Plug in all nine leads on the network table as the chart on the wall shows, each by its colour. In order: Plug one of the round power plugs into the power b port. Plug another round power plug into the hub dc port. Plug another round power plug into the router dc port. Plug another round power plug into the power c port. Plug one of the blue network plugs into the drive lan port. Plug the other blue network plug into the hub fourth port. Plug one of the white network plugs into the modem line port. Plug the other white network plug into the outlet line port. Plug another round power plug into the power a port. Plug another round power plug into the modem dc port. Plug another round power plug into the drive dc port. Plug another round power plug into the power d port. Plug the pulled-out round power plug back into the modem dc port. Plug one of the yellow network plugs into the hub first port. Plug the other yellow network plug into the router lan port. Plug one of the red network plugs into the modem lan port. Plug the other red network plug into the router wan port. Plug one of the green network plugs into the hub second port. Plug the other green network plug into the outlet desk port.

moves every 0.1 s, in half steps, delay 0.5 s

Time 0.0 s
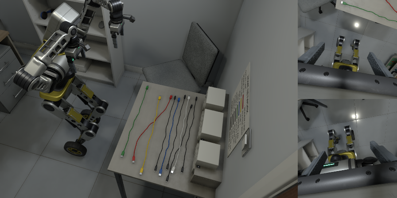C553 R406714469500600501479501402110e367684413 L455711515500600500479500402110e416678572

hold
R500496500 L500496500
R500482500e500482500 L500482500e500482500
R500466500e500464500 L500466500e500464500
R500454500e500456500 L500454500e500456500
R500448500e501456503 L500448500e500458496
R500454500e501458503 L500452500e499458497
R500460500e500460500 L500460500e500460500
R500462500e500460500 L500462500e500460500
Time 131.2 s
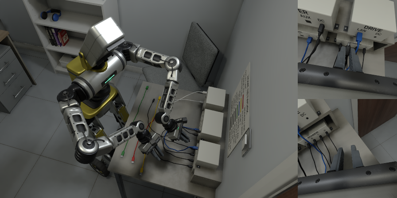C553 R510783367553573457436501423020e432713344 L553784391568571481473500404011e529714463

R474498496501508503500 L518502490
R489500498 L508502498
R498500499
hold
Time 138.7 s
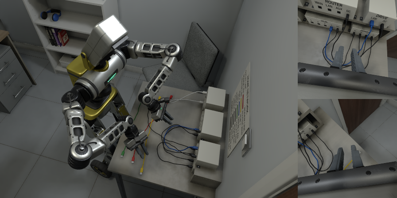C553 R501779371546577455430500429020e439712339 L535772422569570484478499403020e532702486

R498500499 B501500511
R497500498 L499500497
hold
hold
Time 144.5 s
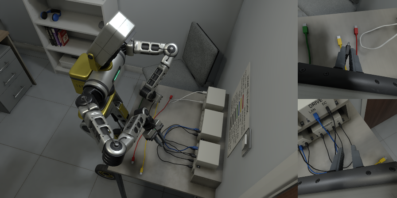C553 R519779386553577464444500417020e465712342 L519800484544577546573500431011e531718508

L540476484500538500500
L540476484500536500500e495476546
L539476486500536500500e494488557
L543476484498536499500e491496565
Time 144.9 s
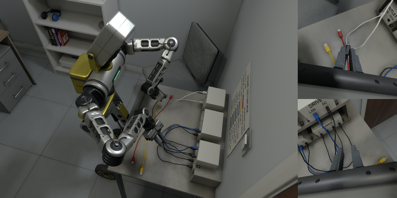C553 R520779386553577464444500417020e465712342 L529794481556576532550500414011e530710512

L548478482498538499500e487498560
L560482478500538500500e487504564
L572488473500538500500e487508557
L586494470500536500500e489518545
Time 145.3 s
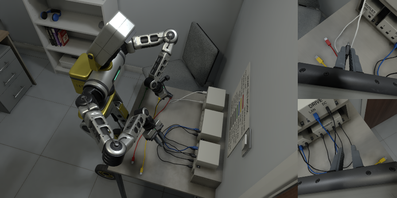C553 R520779386553577464444500417020e465712342 L537789478563577515524500403011e529704521

L592496467501534498500e494514529
L585500472501528498500e499504506
L573500476498520499500
L562502479500512500500
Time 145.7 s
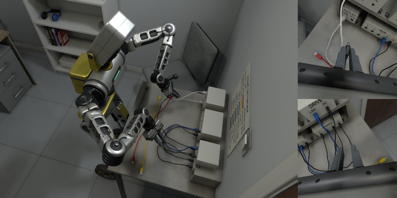C553 R519779386553577464444500417020e465712342 L550785473564577497496500400011e526705535

L554506481500506500500
L543506486
L531504491
L516502496
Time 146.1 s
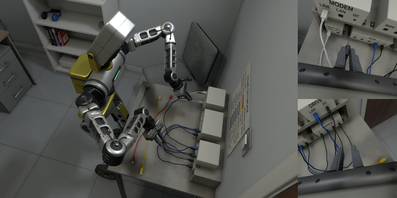C553 R519779386553577464444500417020e465712342 L569785467563576484475500403011e526706537

hold
hold
hold
hold
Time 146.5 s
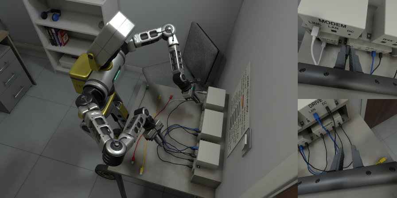C553 R520779386553577464444500417020e465712342 L579786464562576482473500404011e527708533

L505502499
L512502500e501510503
L513502498e502514501
L513502498e502514501
L509500496e502510497
L510500499
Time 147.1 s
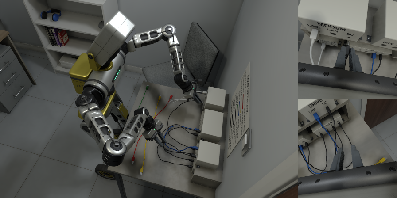C553 R519779386553577464444500417020e465712342 L580786463562576482473500404011e527708533

L509498496
L509498496
L512498496499500497500
L515498495
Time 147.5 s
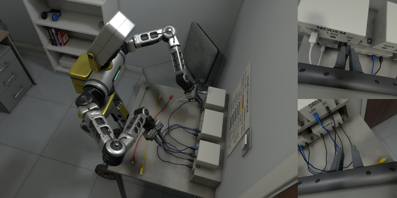C553 R520779386553577464444500417020e465712342 L582786463562576482473500404011e528710533

L516500496
L519500495
L522500495498500496500
L525500494499500495500
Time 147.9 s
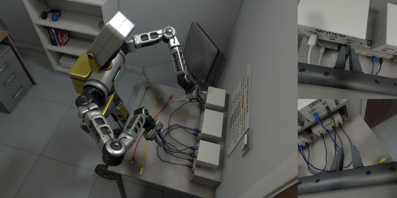C553 R519779386553577464444500417020e465712342 L583786463562576482473500404011e528711532

L525500494
L523500493
L525500494
hold
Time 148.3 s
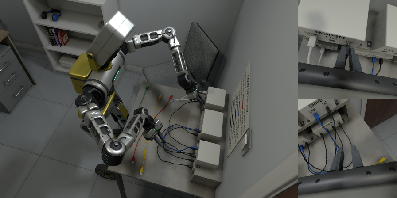C553 R519779386554577464444500417020e465712342 L584786462562576482473500404011e528711531

hold
L516500496498500496500
L511500497
L503500499498500499500
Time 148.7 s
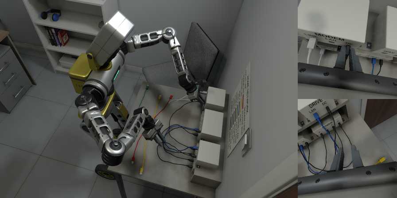C553 R519779386554577464444500417020e465712342 L585786462562576483473500404011e528711531

L497500501
L496500500
hold
hold
L500500500
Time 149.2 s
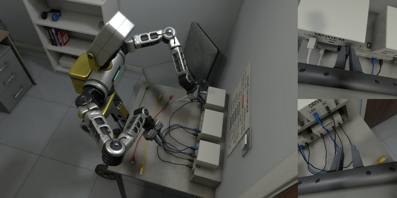C553 R519779386553577464444500417020e465712342 L585786462562576482473500404011e528711531

hold
hold
hold
L499500502500500500510
L499500502500500500509
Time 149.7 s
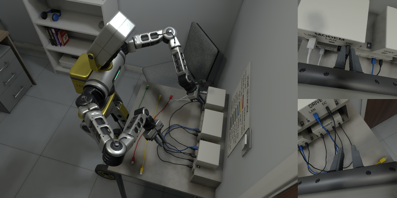C553 R520779386553577464444500417020e465712342 L585786462563576482473500404011e528711532

hold
hold
R498502499500502500507 L495498501
R493504496500506500500 L481492505
R488508493500512500500 L463486511502498501500
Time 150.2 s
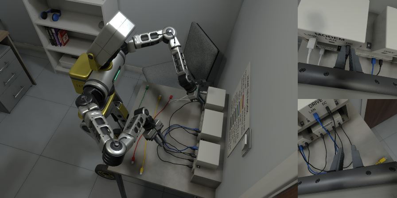C553 R520779386553577464444500417020e465712342 L585786462562576482473499404021e528711532

R484514488500520500500 L447478517502494501500
R480518483500528500500 L437474527500486500500
R476520481500532500500 L425474539500474500500
R472522481500534500500 L425478543501466498507
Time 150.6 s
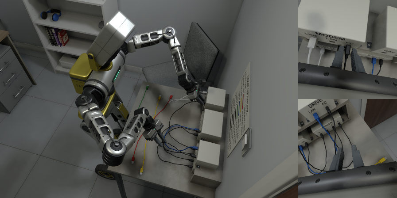C553 R519779385553577464443500418027e465712342 L584786463562576482473499404020e527710533

R470524480500536500500 L435492538501464498500
R470524477500538500500 L446508531501464498500e507500481
R471524478500538500500 L454520526503462499500e513508466
R470524480499536502500 L459522522503462499500
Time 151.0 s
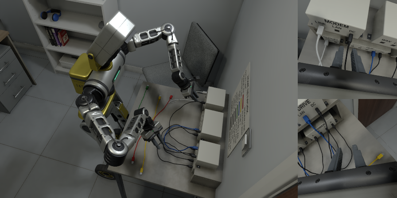C553 R515783382546577455430500429027e468715344 L572781468563576487481500402020e525707539

R469524481499536502500 L459524522501464498500
R469524481500536500500 L459524522501464498500
R469524481500536500500 L459524522501464498500
R470526480500536500500 L459524522501464498500
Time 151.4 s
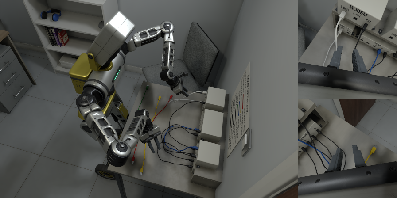C553 R509788378532577444413500451027e469720345 L558780475566575505507500400027e526708536

R469528481500536500500e497516501 L456526523501464498500
R470532484500536500500e503504502 L457524521501462498500
R475536487500532500500e508506507 L457524521503462499500
R478540489500528500500 L457524521503464499500e504518470
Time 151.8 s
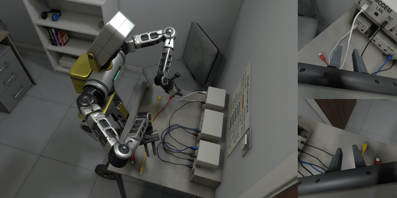C553 R502793374515577438403500476027e469725345 L549785480562574524535501406027e529713530

R479544492500526500500 L457524521501464498500e503506464
R481542493500522500500 L455524520501464498500e502506469
R486532496500516500500 L455530520501464498500e502510473
R492522498500510500500 L457534521501464498500e500512472
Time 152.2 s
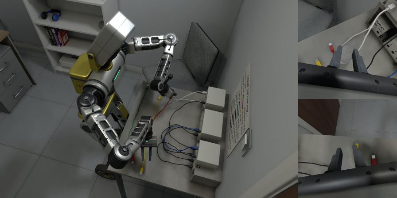C553 R495800370498577436400500504027e470727346 L539791485554573541560501420027e530721524

L462536517501468498500e500514477
R500502500 L466540514501472498500
L468542514503474499500
L472538511500478500500
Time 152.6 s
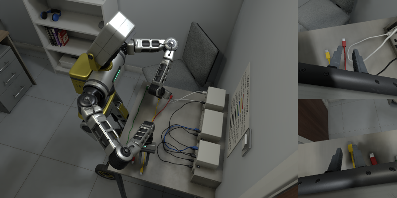C553 R491809368486576437402500522027e469733346 L530796489542572555579501439027e531722517

L479530508500484500500
L488520504500490500500
L495510501
hold
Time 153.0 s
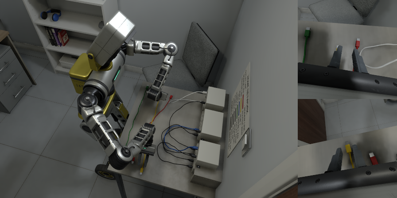C553 R490811368484576437403500525027e470733347 L521805493529571565591500459027e530728513

L500500500500500500500
hold
R501504498 L502504501
R500512496 L502512504500498500500
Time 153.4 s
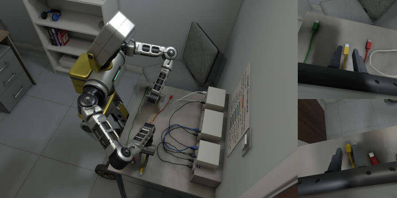C553 R490811368484576437403500525027e469733347 L518810495522570568595500470027e530732513

R498522492 L505522508500496500500
R497532489502498501500 L507530511500496500500
R500534488 L509534512500496500500
R500530493501498498500 L507530509
R498524496 L502524504500498500500
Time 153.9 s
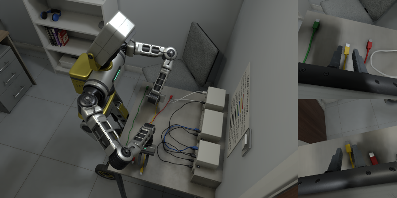C553 R491811367484576437403500525027e469734347 L518811495521570568595500470027e529733513

R499520497 L500520500
R500516500 L500514500
L502508501
L500502500
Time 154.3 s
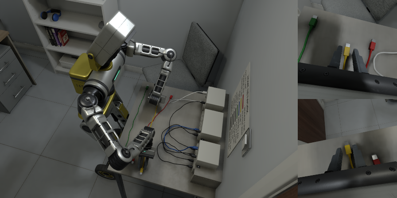C553 R490818365484577438403500524027e469737347 L519818497519570568596500473027e529737514

hold
R502502501500500500473 L500502500499500502473
hold
hold
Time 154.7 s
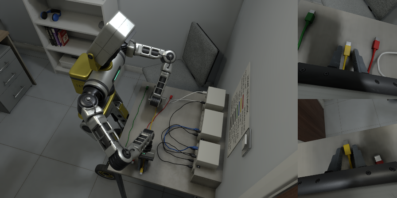C553 R490822365485577438403500523027e469738348 L519821497519570569596500474027e528738513

L499502502500500500500
hold
hold
R509488501500496500500 L502490497500504500500
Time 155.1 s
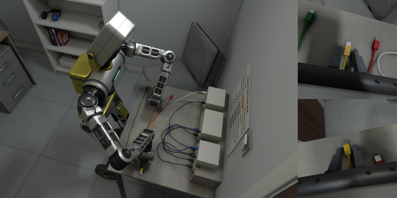C553 R490822365485576437403500523014e469738348 L519821497519571568596500473014e528738514

R514470504500492500500 L505474491500508500500
R519448507500486500500 L511452486500512500500
R527434514500482500500 L516438482500516500500
R534430525500474500500 L523432477500524500500
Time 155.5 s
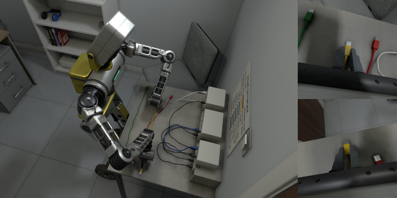C553 R490822365485576437403500524014e469738348 L519821497519571568596500473014e528738514

R540434538500468500500 L527436474502532501500
R541450548500464500500 L527454479502536501500
R540466554500462500500 L527474486500536500500
R539476556500464500500 L525486489500534500500
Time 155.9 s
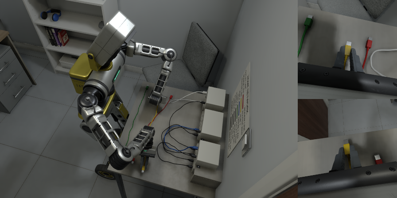C553 R494812367491577436401500514014e470733347 L522812494525571566594500465014e530732513

R538478558500464500500 L525488489500534500500
R538478558500464500500 L526488488500536500500
R538476558500462500500 L526488488500536500500
R537478559500462500500 L523488488500536500500
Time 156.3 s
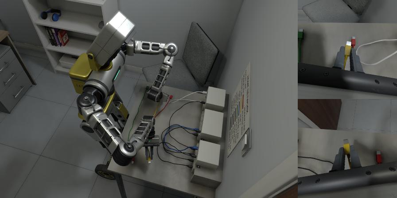C553 R503800377508577437401500487014e476727350 L528802490541571558581500442014e531723513

R538478560501464498500 L523488488500534500500
R538478560501464498500 L523488488500534500500
R537478559500464500500 L524488487500536500500
R537478559500464500500 L523488486500536500500e497478528
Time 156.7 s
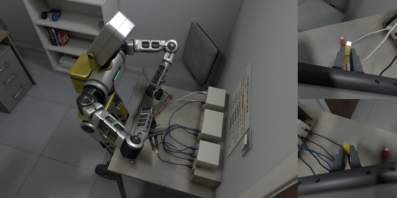C553 R511795389525577441408500460014e483724357 L533799487555571545563500422014e531717514

R540478561500464500500 L523488486500536500500e496490542
R550480560500462500500 L524492484498534499500e495500551
R562484560500462500500 L529496480497534501500e492504551
R575488557500464500500 L538506472500536500500e493516547
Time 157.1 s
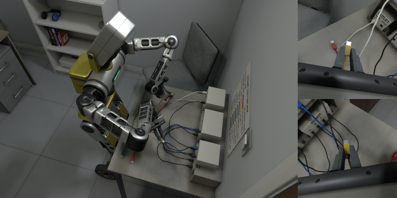C553 R520790403541577451423500436014e488720364 L539796485565570529540501408014e530711517

R588492555501466498500 L547516461500536500500e493532543
R594496550503468499500 L556532450500534500500e498540520
R595498543502472501500 L563542442500532500500e502542501
R585500533500480500500e507506516 L564546440500528500500e502542489
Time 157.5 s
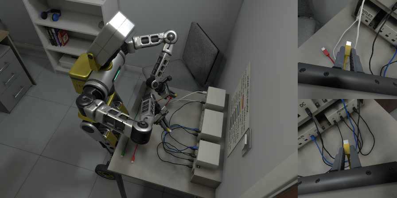C553 R531786416553577464444500417014e492716370 L544794481570571510514500401014e529711527

R574504521501486498500e511504528 L562546444497524501500
R564506510501492498500 L556538454497518501500
R557506502500496500500 L547532465500512500500
R545504499 L543526472500506500500
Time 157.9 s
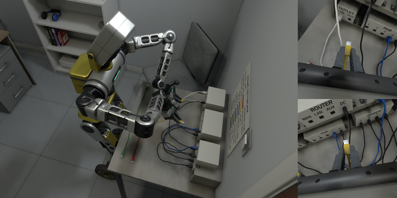C553 R551785427560577478465500406014e495715377 L556801471570571492488501401014e528718531

R532504498 L541526478
R515502498 L535520484
L526514488
R500500500 L513506494
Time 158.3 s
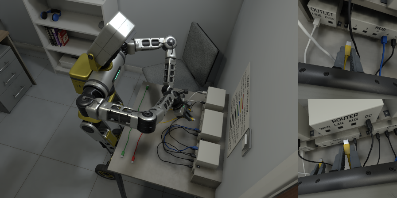C553 R565786430562577482472500404014e497717382 L569809461569571482474500403014e529724526

hold
L500500500
hold
hold
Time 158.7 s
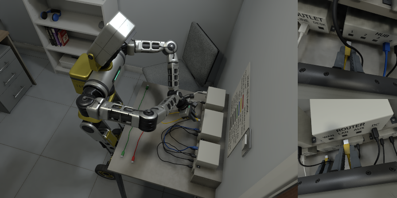C553 R570786430562577483472500404014e498718384 L576814457568571482474500404014e530728521

L505498499
L512498496
L513498494
L512500496
L511500497
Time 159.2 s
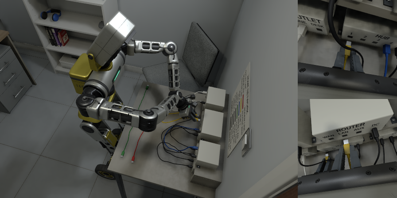C553 R570786430562577483472500404014e498718384 L577814457568571482474500404014e530728521

L511500497
L512500496
L512500496
L514500497499502497500
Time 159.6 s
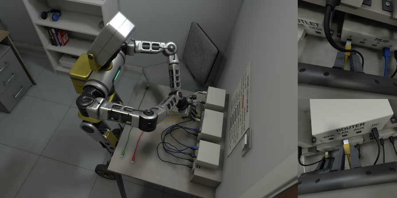C553 R570786430562577482472500404014e498718384 L579814456568571482474500404014e530728519

L516500496
L518500497499500497500
L521500496
L525500494
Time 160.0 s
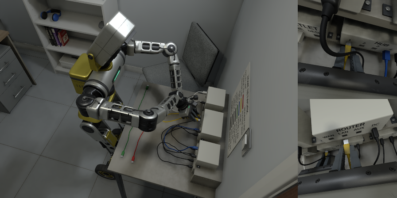C553 R570786430562577482472500404014e498718384 L581814455568571482474500404014e530728518

L527498493
hold
hold
hold
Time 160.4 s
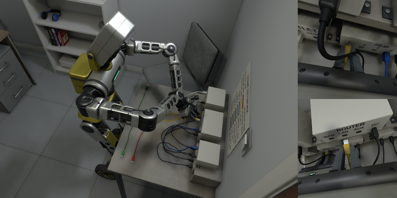C553 R569786430562576482472500404014e498718384 L582814455568571481473500404014e530728518

L515500498
L510500499499500497500
L503500499500500500500
L497500501e500494500
L496500502e500494500
hold
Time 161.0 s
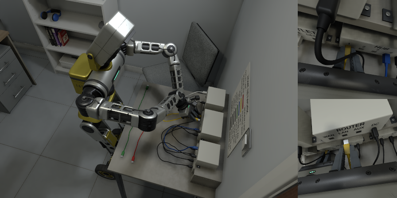C553 R569786430562577482472500404014e498718384 L583814455568571481473500404014e530728517

hold
L500500500
hold
hold
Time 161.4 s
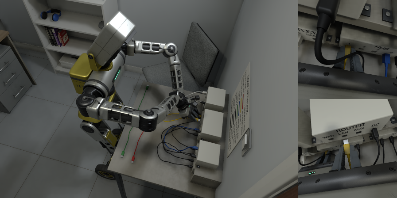C553 R570786430562577482472500404014e498717384 L583814455568571481473500404014e530728517

hold
L499500502500500500510
L499500502500500500509
hold
R505502499 L489494503
R511502497 L477486507
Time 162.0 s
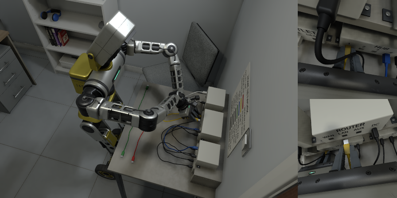C553 R570786430562577482472500404014e498717384 L583814455568571481473500404014e530728517

R511502497 L465472512500498500500
R508500498 L455460517500496500500
R508500498 L447444522500490500500
R511500497 L446428528500484500500
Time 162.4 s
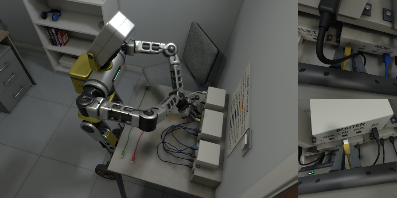C553 R570786430562577482472500404014e498718385 L582813455568571481473500404023e530727518

R511500497 L448422536500476500500
R512500496 L449424542501472503500
R515500495499500497500 L456436550500468504500
R516500493 L465452558500466504500e491466527
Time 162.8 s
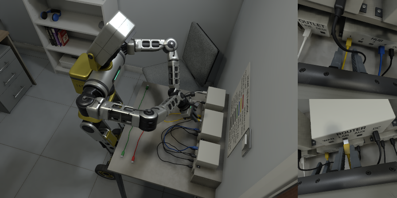C553 R572786429562577482472500404014e498718385 L573805459569571484477500403023e530721524

R518500494 L475466562500466507500
R520500494499500497500 L481476563499464509500
R524500491 L485482556500468507500
R527500490 L488486547500474507500
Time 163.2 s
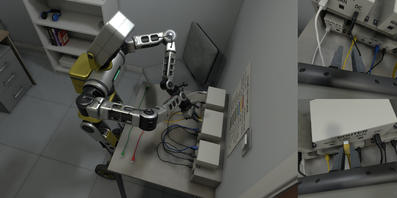C553 R574786429562577483472501404014e498719386 L561788468570572497496499400023e528712531

L494492534500480504500
L495496523501486503500
R521500492 L497498512
L502500504
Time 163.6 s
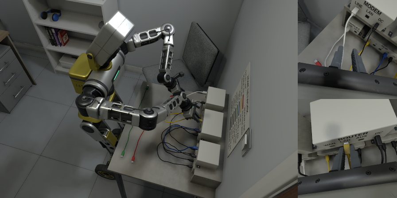C553 R575786429562577482472500404014e498719387 L556782481565575513521499402023e526708538

hold
hold
hold
hold
